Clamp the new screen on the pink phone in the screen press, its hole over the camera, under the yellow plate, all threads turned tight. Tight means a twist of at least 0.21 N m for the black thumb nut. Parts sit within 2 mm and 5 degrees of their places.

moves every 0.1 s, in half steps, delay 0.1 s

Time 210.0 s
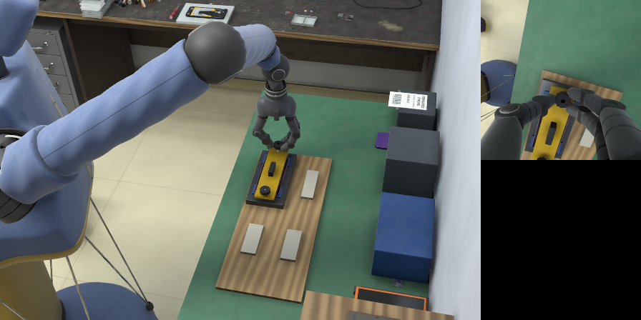C543 R512813603500600500600500498018t500480676i515521678m485520678e478672510

hold
hold
R499504502
R499508502
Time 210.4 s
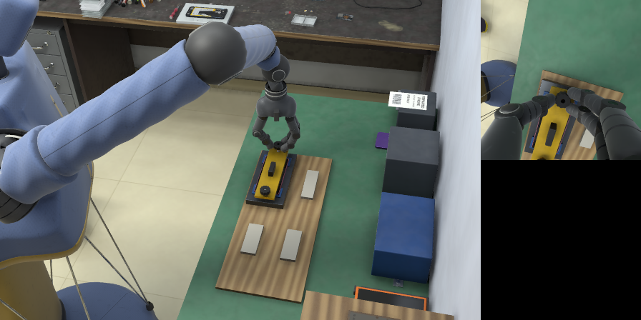C543 R512813603500600500600500498018t500480676i515521678m485520678e478673511

R499508502
R496506502
hold
R497502500
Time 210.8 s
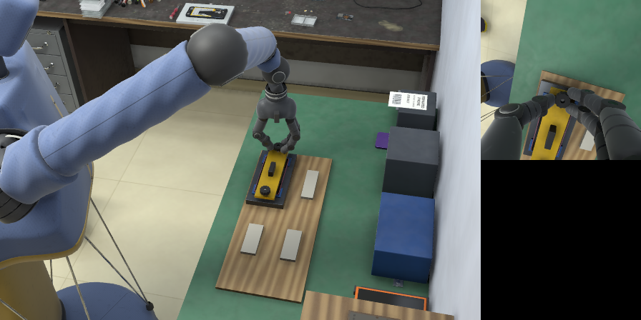C543 R512815603500600500600500497018t500480676i515521678m485519677e479674511

hold
hold
R499500502502542501500t500509497i500492497m500492497
R499500504502584501500
R500500503500602500500
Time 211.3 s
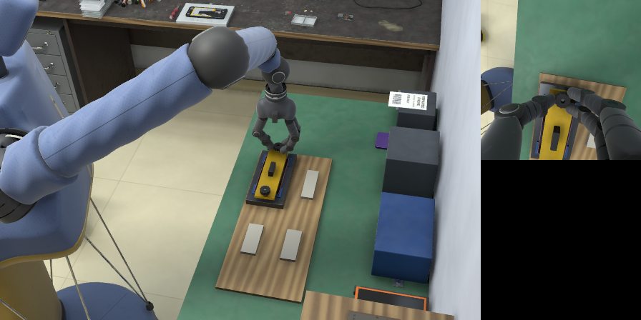C543 R512815603500600501597500478018t500479676i515520677m485519677e480675510

R500500503499604502500
R500500503499604502500e522542487
R500500503500602500500
R500500503500602500500
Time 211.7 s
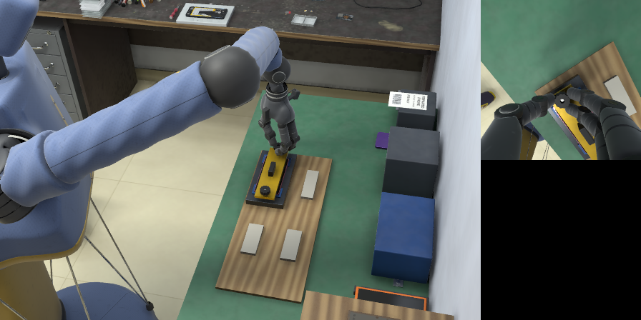C543 R512815603500600500563500423018t500479676i515520677m485519677e485683506

R502500501500604500500
R502500501500604500500e518540491
R502500501500602500500
R502500501499602502500
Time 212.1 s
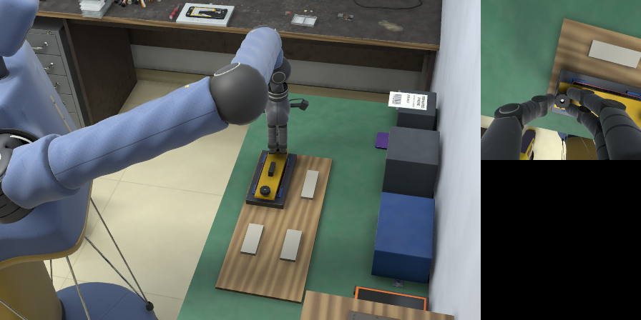C543 R512815604500600500493500400018t500479676i515520677m485519677e488691503

R502498501499602502500
R500500500500604500500e512536492
R501500498500604500500
R501498498500602500500
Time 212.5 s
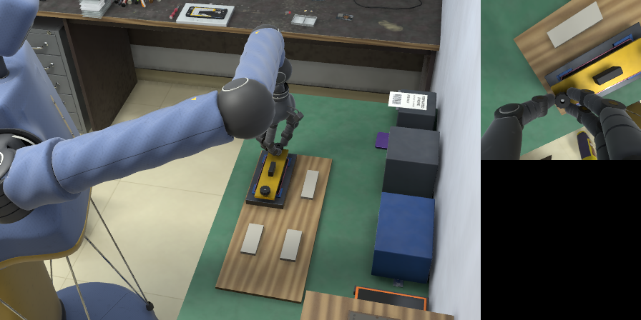C543 R513815603500600500420500440018t500479676i515520677m485519677e491699500

R501500498500602500500
R498500499500600500500e510532495
R498498499499598502500
R498500499499598502500
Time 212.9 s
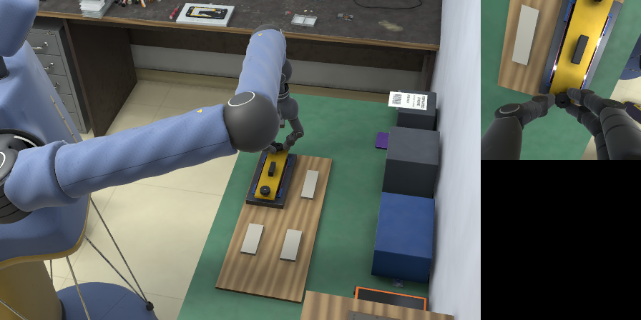C543 R513815603500600501400500500018t500479676i515520677m485520677e493706498

R498500499500598500500e507526495
R497500500500594500500e499494502
R497498500500590500500e497490503
R497498500500590500500
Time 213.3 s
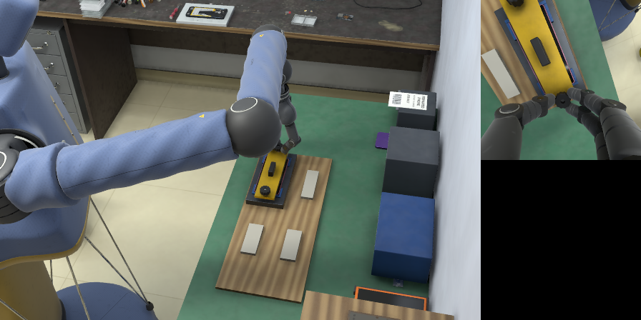C543 R513815602500600500425500566018t500480676i515520677m485520677e494709497

R497500500500590500500e504516495
R497500500502590501500e497490503
R496498502500592500500
R496498502499594502500e504516501
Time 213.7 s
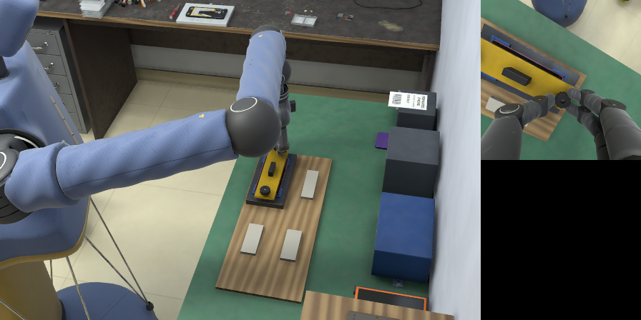C543 R512815602500600500489500599018t500480676i515520677m485519677e494708497

R499500502500594503500e504516498
R497500503502592501500e497490503
R497498503500592500500
R497498503500594500500t500511496i500493498e504516498
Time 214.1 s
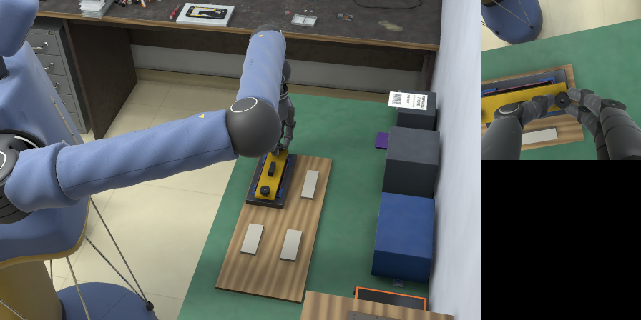C543 R512815602500600500555500584018t500479676i515520677m485519677e494709497

R497500503500596500500
R497498503500596500500e506524500
R499498502500574500500
R499498502500534500500
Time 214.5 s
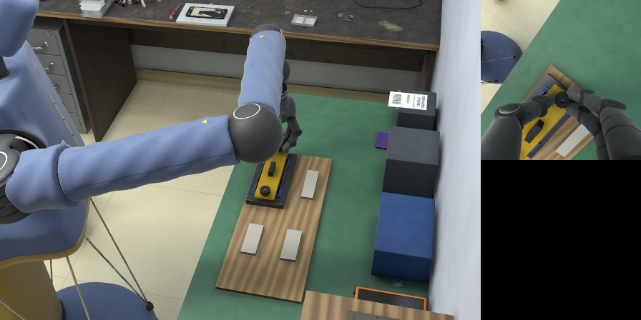C543 R512815603500600500595500530018t500479676i515520677m485519677e495712497

hold
hold
Rt500508498i500496499m500495499e497488503
R499498502500494500500t500502500i500499500m500498500e495476503
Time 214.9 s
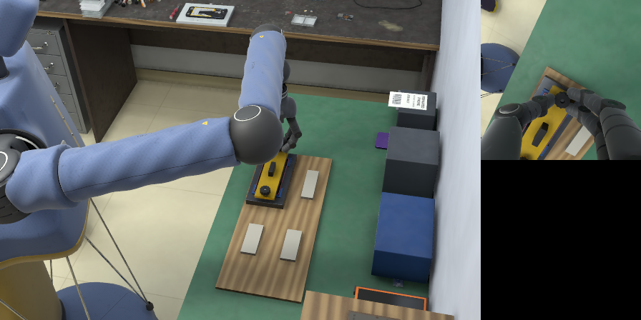C543 R512815603500600500598500522018t500479676i515520677m485519677e495713497

R500498500500484500500t500499500i500501500m500501500e493470505
R502498501500470500500t500498500i500502500m500502500e497490503
R502498501500442497500t500497500i500503500m500504500
R502498501500416497500t500498499i500503500
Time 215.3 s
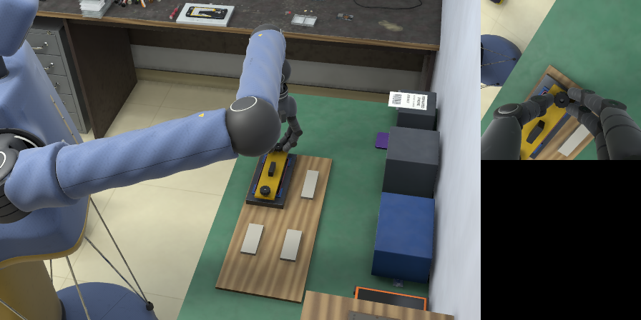C543 R512815603499600500593500537022t500476677i515521677m485520677e494709498

R499496502500404500500i500501500m500502500
R497496503500402500500e494476508
R499498502500402497500t500499500
R499496502500402497500i500501500m500501500e491470508
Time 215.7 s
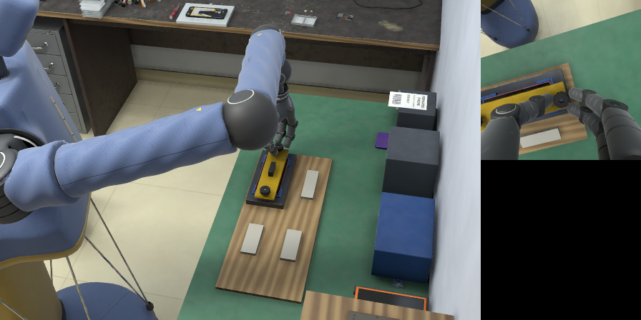C543 R512815603500600500547500588026t500475676i515523677m485523677e493705498

R499498502500402500500t500498500i500502500m500502500
R499496502500402500500m500502501e491472511
R499498502498400499500
R497498503498398499500i500501501e488468514
